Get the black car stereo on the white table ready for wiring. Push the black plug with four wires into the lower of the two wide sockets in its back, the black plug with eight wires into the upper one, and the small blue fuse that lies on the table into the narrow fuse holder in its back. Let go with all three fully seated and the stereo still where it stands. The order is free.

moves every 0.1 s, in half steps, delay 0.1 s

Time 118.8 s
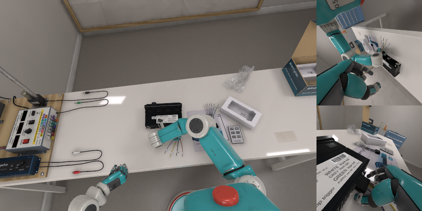C561 R507701325505584554600496497027t510505583i510555583m504529543r493528538l486526535e528643304 L456654275485553583401490489010t510483582i510455582m504471549r493474544l486474540e450650197

Rm500500504
Rm500500503r500500501
Rr500500501l501500501
Rr500500501
hold
Rr500500501l500500501 Lt500505500i500495500
R502478493 Lt500507500i500492500
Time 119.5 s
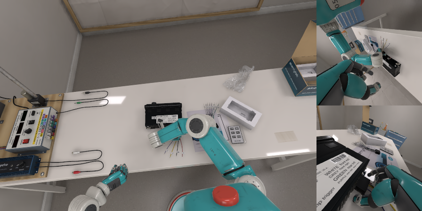C561 R507701325505584554600496497029t510504582i510557583m504528549r493527542l486526538e528643304 L456654275485553583401490489010t510483582i510455582m504471549r493474544l486474540e450650197

R502452486l500500501
R502430489499494498500 Li500497500
R503418498496488495500
R502426509495478494500
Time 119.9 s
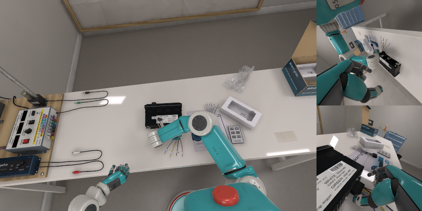C561 R507690323504584554600495500029t510504582i510557583m504528549r493527543l486526539e531635305 L456654275485553583401490489020t510490582i510448583m504471549r493474544l486474540e450650197

R500444520496470491500
R501458524495464489500
R501464524493464488500
R501466524493464488500
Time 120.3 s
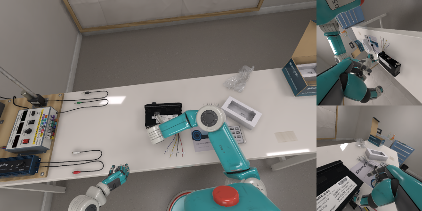C561 R507680327499586551598490519029t510504582i510557583m504528549r493527543l486526539e535630305 L456654275485553583401490489020t510490582i510448583m504471549r493474544l486474540e450650197

R499468526495464489500
R499468526493464490500
R498468524493464490500
R499468523495464489500
